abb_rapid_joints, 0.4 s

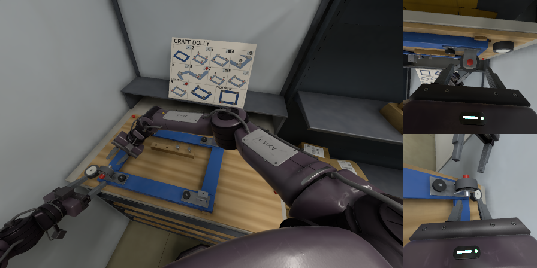R joints 77 -2 -100 44 -32 35 -10, 584 202 102, -7 80 -59, 37 57 73, 36. L joints 63 87 -108 115 13 4 67, 502 276 101, 75 -51 -43, 56 83 1, 76. Torso joints 772. Base. Camera 131 -23 642, 63 -23 -74, -34 -94 0
T_ROB_R: MoveAbsJ [77.4,-2.2,-100.4,43.9,-32.5,35.5,-9.9], vmax, fine, tool0;
T_ROB_R: g_MoveTo 35.7;
T_ROB_L: MoveAbsJ [63.4,87.4,-107.8,114.5,13.1,3.9,67.2], vmax, fine, tool0;
T_ROB_L: g_MoveTo 75.8;
Set_torso [772.1];
Set_base [0.0,0.0,0.0];

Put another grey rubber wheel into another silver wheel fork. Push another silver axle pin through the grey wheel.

T_ROB_R: MoveAbsJ [88.3,8.1,-102.9,65.7,-43.5,15.8,-1.8], vmax, fine, tool0;
T_ROB_L: MoveAbsJ [71.9,90.0,-98.5,118.3,-13.4,-1.7,62.3], vmax, fine, tool0;
Set_base [0.1,0.1,0.0];
